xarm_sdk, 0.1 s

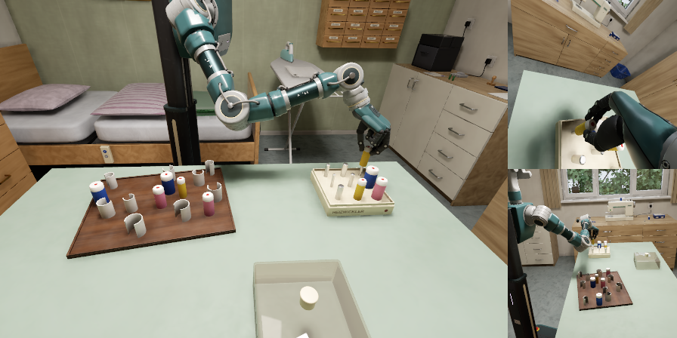R 652 -250 133, 0 0 -100, 96 -29 0, 15, tips 15 30 124, 24 60 126, 6 60 125, -10 43 56, -22 42 51. Base. Camera 473 -997 487, -19 82 -54, 97 24 3
arm.set_servo_cartesian([652.3, -250.2, 133.0, -179.8, 0.1, 73.4])
arm.set_gripper_position(129)
arm.move_thumb(14.7, 30.4, 124.0)
arm.move_index(24.1, 59.5, 125.8)
arm.move_middle(5.8, 60.4, 125.1)
arm.move_ring(-10.0, 43.1, 55.6)
arm.move_little(-21.9, 41.8, 50.6)
base.move(0.0, 0.0, 0.0)

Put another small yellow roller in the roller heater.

arm.set_servo_cartesian([652.0, -250.6, 114.2, -179.8, 0.0, 73.4])
arm.set_gripper_position(3)
arm.move_thumb(15.9, 41.0, 121.3)
arm.move_index(22.8, 52.9, 123.8)
arm.move_middle(5.6, 56.8, 123.9)
arm.move_ring(-10.2, 43.3, 55.5)
arm.move_little(-21.5, 41.8, 50.5)
